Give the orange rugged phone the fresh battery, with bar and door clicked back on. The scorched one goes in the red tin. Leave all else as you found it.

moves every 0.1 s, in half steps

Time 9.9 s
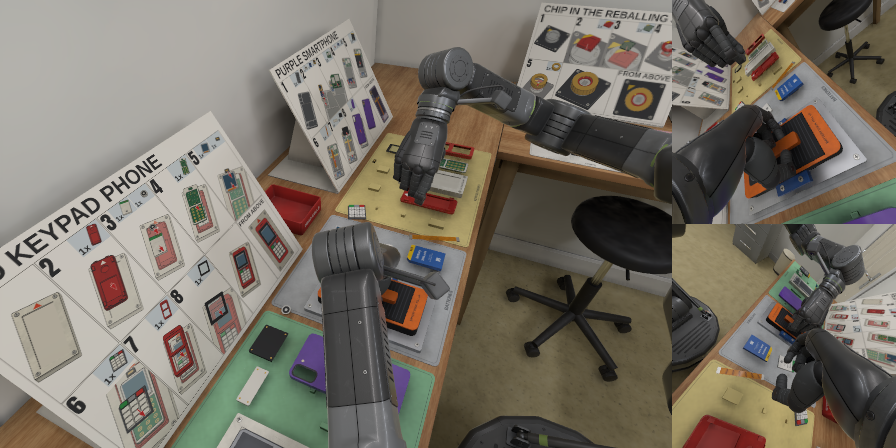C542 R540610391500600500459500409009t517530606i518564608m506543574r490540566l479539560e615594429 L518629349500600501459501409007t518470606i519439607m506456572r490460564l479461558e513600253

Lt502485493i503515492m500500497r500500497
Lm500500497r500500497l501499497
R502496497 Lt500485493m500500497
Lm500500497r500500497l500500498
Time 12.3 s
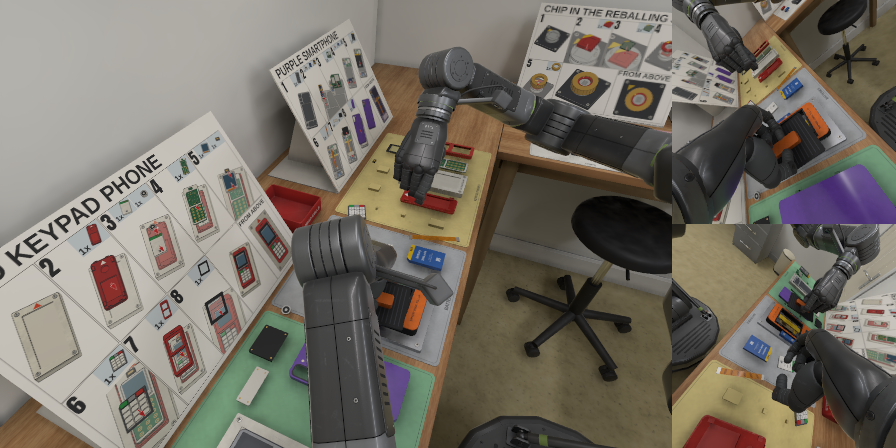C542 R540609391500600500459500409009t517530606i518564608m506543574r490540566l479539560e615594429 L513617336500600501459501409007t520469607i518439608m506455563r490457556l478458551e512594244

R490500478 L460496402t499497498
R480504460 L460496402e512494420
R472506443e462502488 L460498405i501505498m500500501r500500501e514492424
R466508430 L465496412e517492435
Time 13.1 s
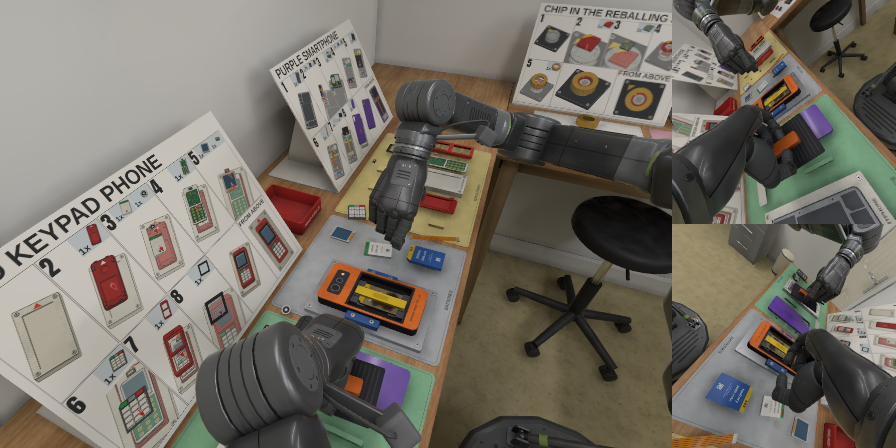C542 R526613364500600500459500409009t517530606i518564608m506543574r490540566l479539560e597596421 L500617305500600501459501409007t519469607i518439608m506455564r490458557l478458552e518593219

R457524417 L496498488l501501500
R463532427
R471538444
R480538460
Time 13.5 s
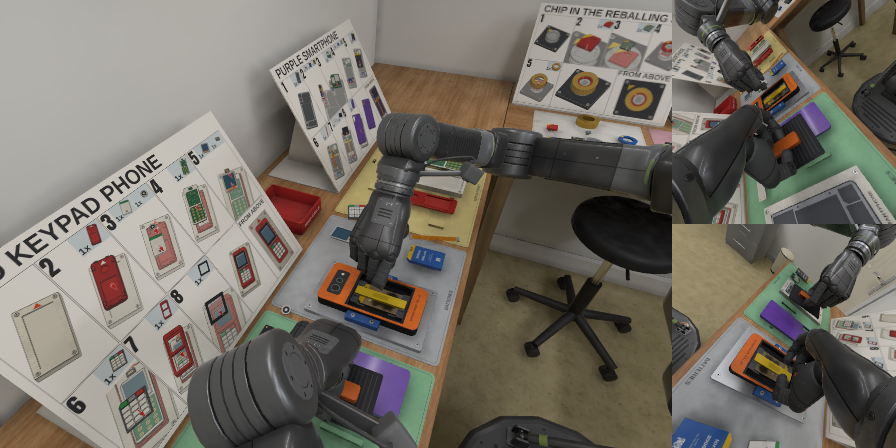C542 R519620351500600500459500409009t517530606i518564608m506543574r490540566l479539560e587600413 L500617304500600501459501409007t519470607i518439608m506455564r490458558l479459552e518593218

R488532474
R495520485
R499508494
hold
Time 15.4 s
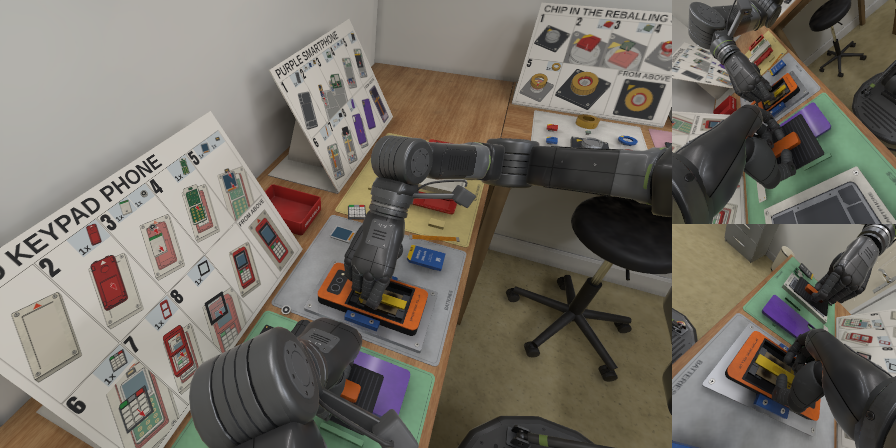C542 R518628348500600500459500409009t517530606i518564608m506543574r490540566l479539560e587604410 L500617304500600501459501409007t518469607i518439608m506455565r490458558l478459553e518593218

R502514501 L502496501
R502510501
R502508501
R503506499
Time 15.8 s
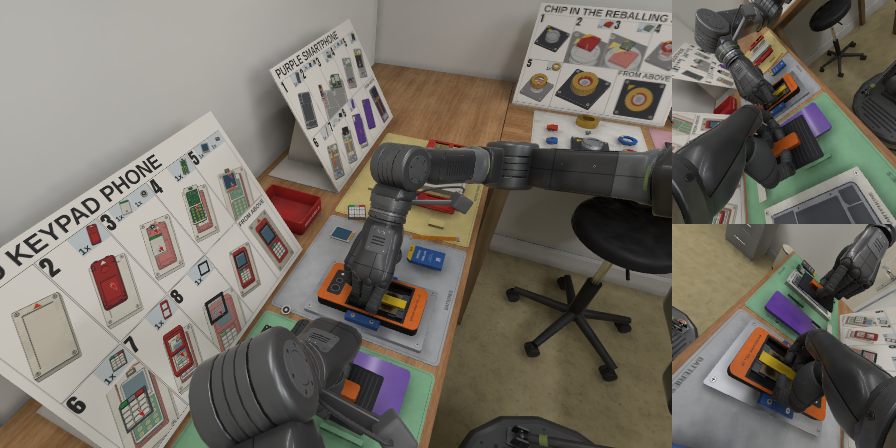C542 R518630348501600501459501409009t517530606i518564608m506543574r490540566l479539560e587605410 L500617305500600501459501409007t517469607i518439608m506455565r490457558l478459553e518593218

R503504499
hold
hold
Rt500505500i500495500
hold
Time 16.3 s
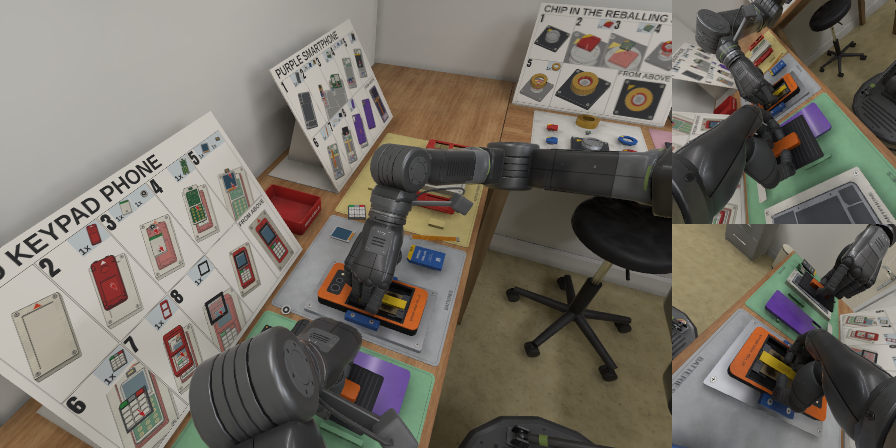C542 R518631348501600501459501409007t517531606i518562608m506543574r490540566l479539560e587605410 L500617305500600501459501409007t517469607i518439608m506455565r490457558l478459553e518593218

hold
Ri500500499
R502502501
Rt501500499i501496498l500500499
Rt501504497i502492497m500500497r500500497l500500498
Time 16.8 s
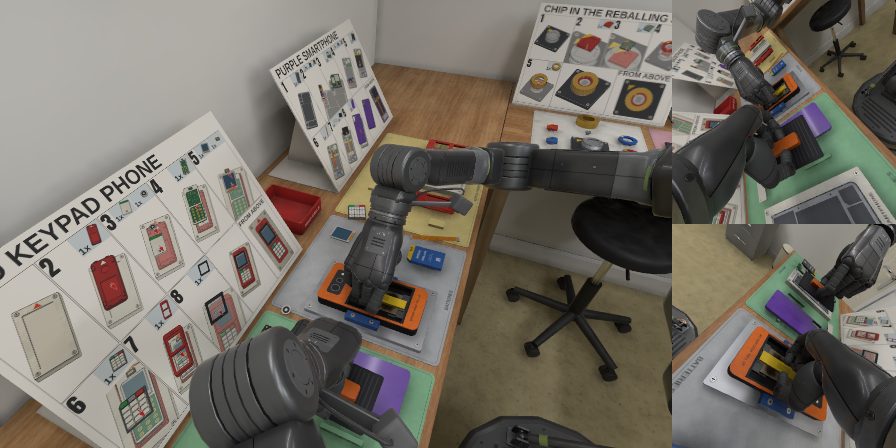C542 R518631348501600501459501409004t518534606i518561607m506543574r490540566l479539559e587605410 L500617305500600501459501409007t517469607i518439608m506455565r490457558l478459553e518593218

Rt501501499i501495499l500500497
Rt500502499i500495499m500500497r500500497
Rt500503498i500495498m500500498r500501498l500500498
Rt500504498i501494498m500500498r500501498
hold
Rt500505498i501493497m500500498r500500498l501501499
Rt500506497i501492496l501501498
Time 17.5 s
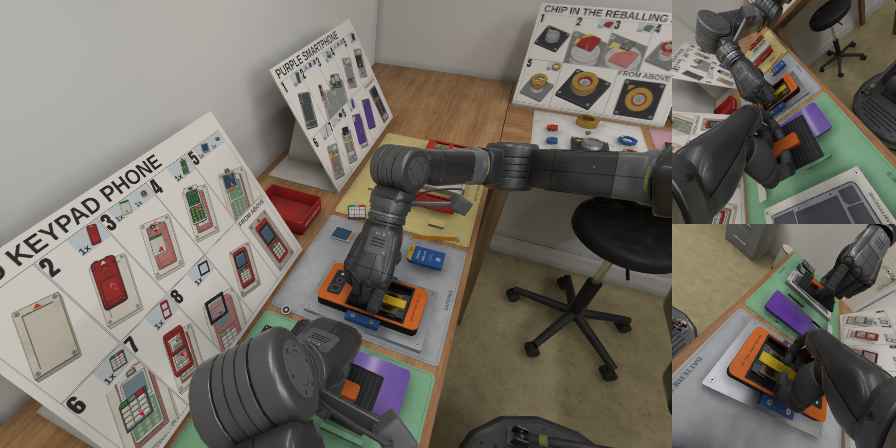C542 R518631348501600501459501409004t518533606i518560608m506543569r490541561l479540556e587605410 L500617304500600501459501409007t517469607i518439608m506455565r490457558l478459553e518593218

R503498502
R503496502t501507497i502491496m500501499r500501499
R503494502t501508496m500501498r500501499l500500499
R503492502t501510496i502489495r500501499
R503490502t501511495i502488494r500500499
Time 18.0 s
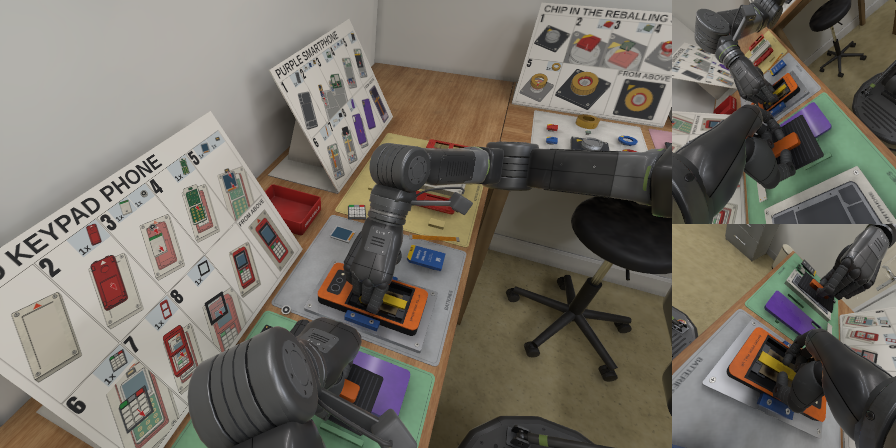C542 R518630348501600501459501409004t518533606i519560608m506544567r490542560l479540554e587605410 L500617305500600501459501409007t517469607i518439608m506455565r490457558l478459553e518593218

Rt501511494m500500499r500500499
R502494501t501512494i502487493m500500499r500500499l500501499
Rt501512493i502486492r499501499
R504494500
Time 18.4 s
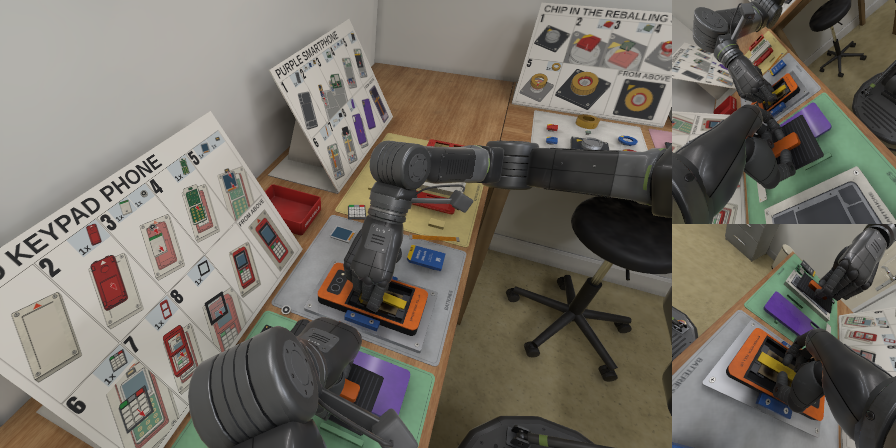C542 R518629348501600501459501409004t518533607i519560609m506544566r490542558l478541553e587604410 L500617305500600501459501409007t517469607i518439608m506455565r490457558l478459553e518593218

Rt501514492i502485491m500500499r500501498l500500499
hold
hold
Rt500515492i499484490m500500498l500500499
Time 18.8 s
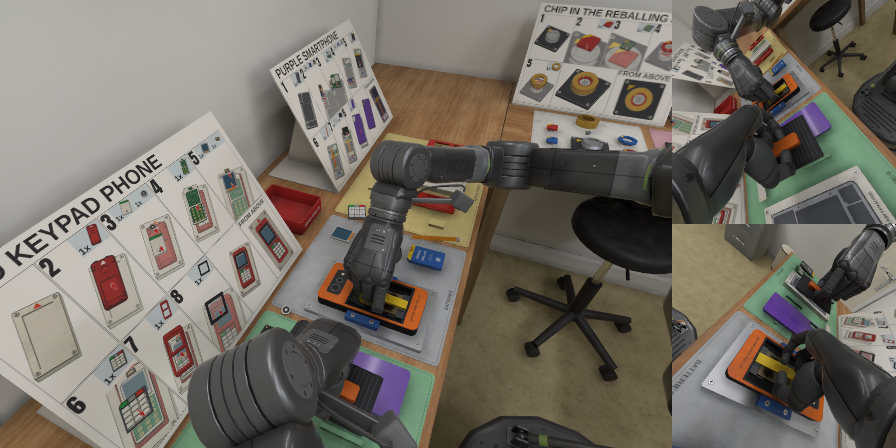C542 R517629348501600500459501409003t519534607i522559609m506544565r490543557l478541552e587604410 L500617304500600501459501409007t517469607i518439608m506455565r490457558l478459553e518593218

hold
hold
R502482504t500511493i500487492m500501499r499500499l500501499
R502468501t500509495i500490494
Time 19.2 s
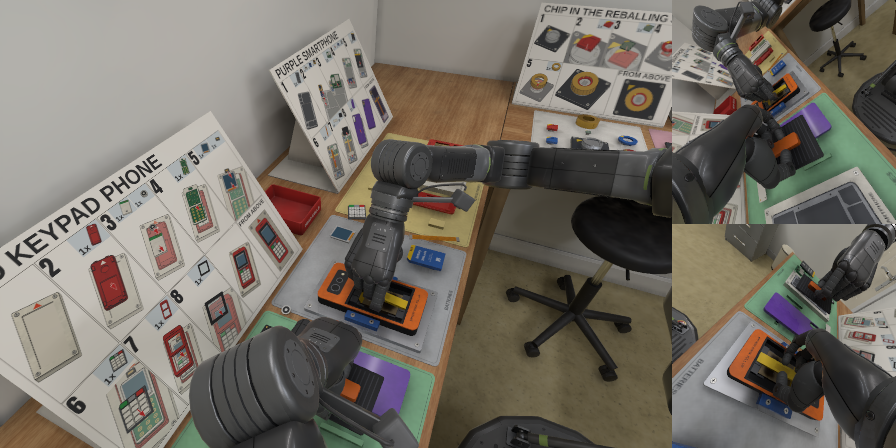C542 R518628348501600501459501409004t518533607i519559609m506545563r490543556l478541551e587604410 L500617305500600501459501409007t517469607i518439608m506455565r490457558l478459553e518593218

R500462500t500507496i500492496
R503470499t501506497i502493497
R503482499t501505497i501494497
Rt501504497i501495497
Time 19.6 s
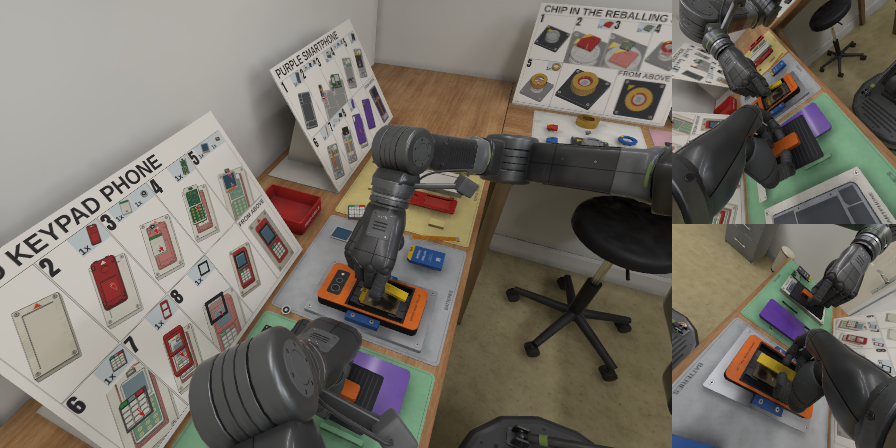C542 R518622348501600501459501409005t518533607i519559609m506545562r489543556l478542550e585601410 L500617305500600501459501409007t517469607i518439608m506455565r490457558l478459553e518593218

R502496501i500496498m500499501r500500501l501499501
Rt500503498m500499502
Rr500500502l501499502
R499496502502504501500i501497498m500500502r500499502
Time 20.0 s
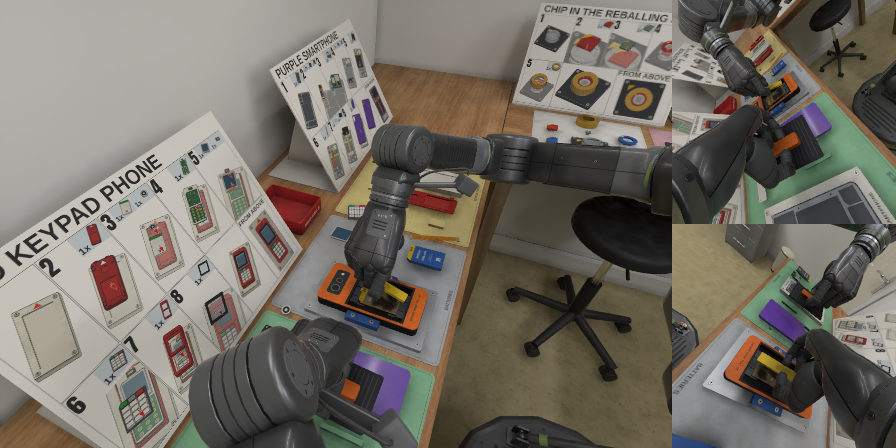C542 R518622348501600501459501409004t518533607i518559609m506544564r490543557l478541552e585601410 L500617305500600501459501409007t517469607i518439608m506455565r490457558l478459553e518593218

R495496504502514501500m500500502l501500502e503492507
R489496507499526502500m500500502r500499502
R482496510499538502500m500499502l501499501
R478496512499546502500i500497499l500499501
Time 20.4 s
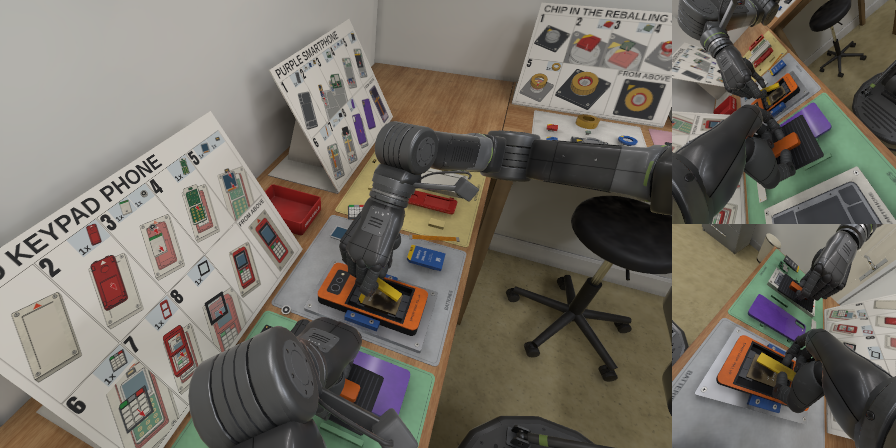C542 R515622350500600501445501417004t518533607i519559608m506544566r490541559l479541554e586600412 L500617305500600501459501409007t517469607i518439608m506455565r490457558l478459553e518593218

R474494515500554500500
R472494515500558500500m500500501
R470494514499558502500t499502499
R470494514501558503500
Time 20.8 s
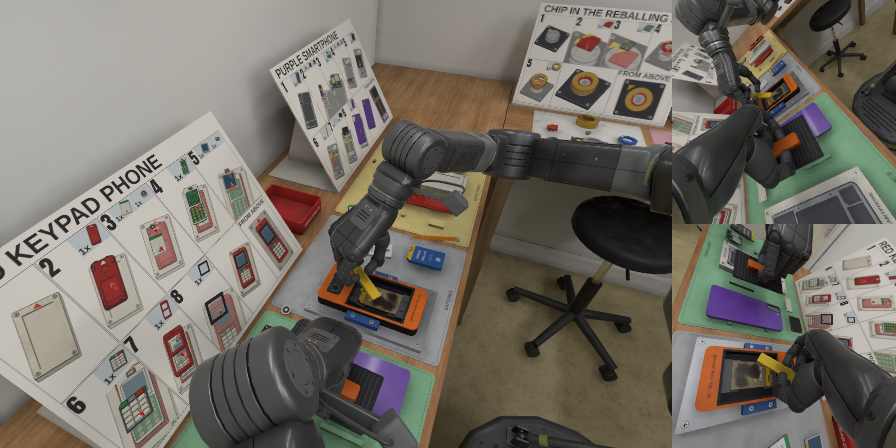C542 R509621352500600500417500444004t518533606i518559609m506544567r490541560l478540554e586599412 L500617305500600501459501409007t517469607i518439608m506455565r490457558l478459553e518593218

R472494515501558503500
R472496515499560502500
R473498514499558502500
R474506512500552500500
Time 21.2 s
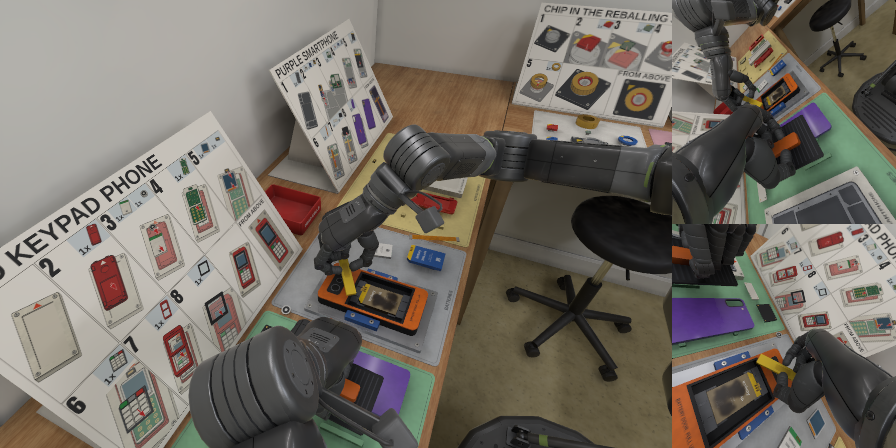C542 R503621355499600500402499482004t517533607i518559609m506544568r490541560l478540554e583599409 L500617305500600501459501409007t517469607i518439608m506455565r490457558l478459553e518593218

R479516511502542501500
R488524509502528501500
R496528502e498508496
R502526501500504500500
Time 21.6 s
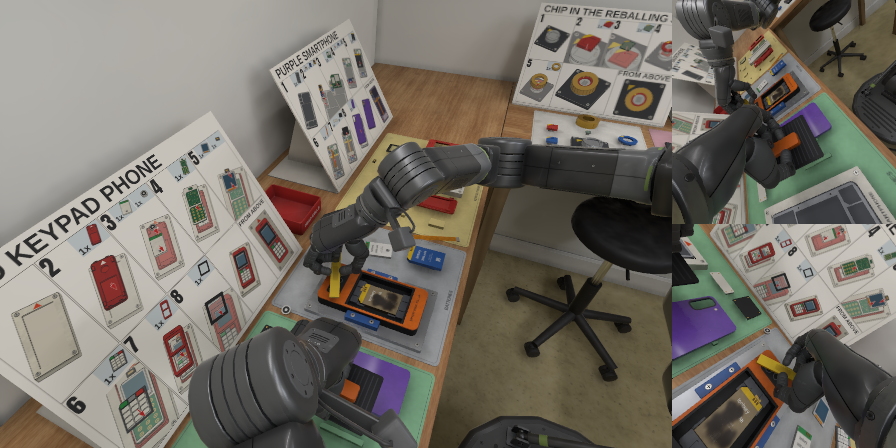C542 R499625357499600500400499503004t517533607i518559609m506544568r490541560l478540554e581600407 L500617305500600501459501409007t517469607i518439608m506455565r490457558l478459553e518593218

R502520501
R502510501
R502504501
hold
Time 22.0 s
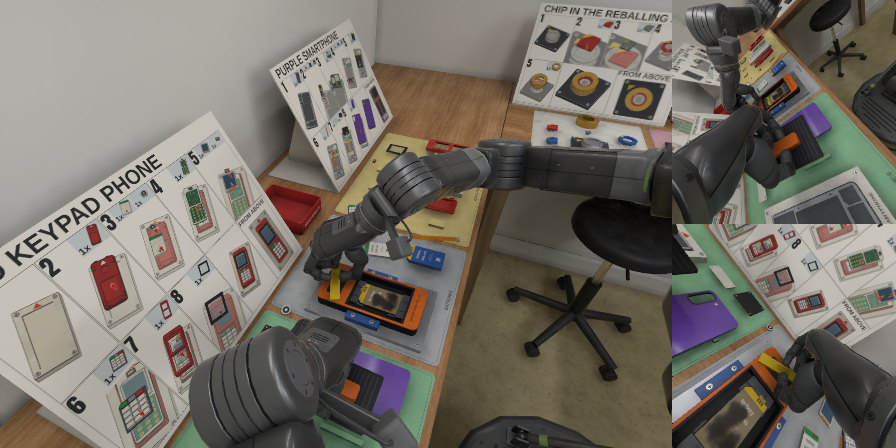C542 R499628357499600500400499504004t517533607i518559609m506544568r490541560l478540554e581602407 L500617305500600501459501409007t517469607i518439608m506455565r490457558l478459553e518593218

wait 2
Rt500501499i500498499
Rt499500500i500500501
Rt500499500i500501500
Rt500498500i500502500
